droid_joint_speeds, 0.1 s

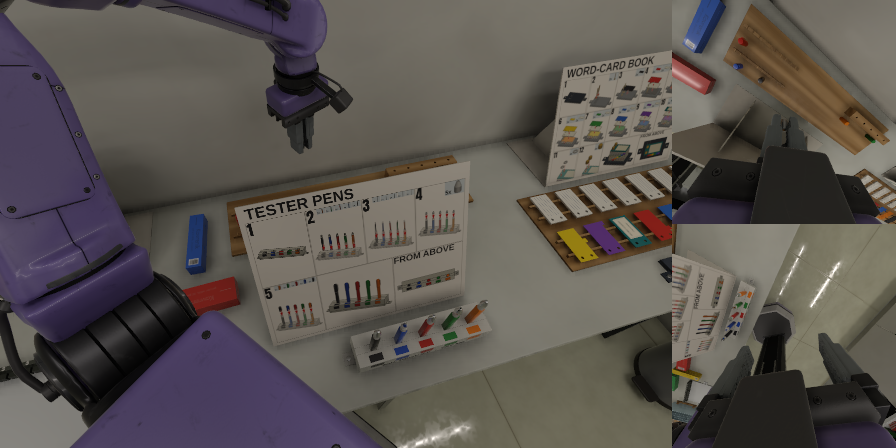R joints 170 39 42 112 -1 -108 80, 380 -187 417, 0 0 -100, 0 -100 0, 94. L joints 166 27 -4 107 -14 -69 104, 464 383 264, 1 5 -100, 98 -20 0, 11. Torso joints 764. Base. Head 36 54. Camera 109 43 670, 47 35 -81, 59 -81 0

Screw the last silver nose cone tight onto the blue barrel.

[0.00, -0.01, 0.00, -0.01, 0.01, -0.01, 0.00, 0.00, 0.14, -0.50, 0.38, -0.01, 0.68, -0.38, 0.77, 1.00, -0.004, 0.000, 0.000, 0.00, 0.00, 0.00]
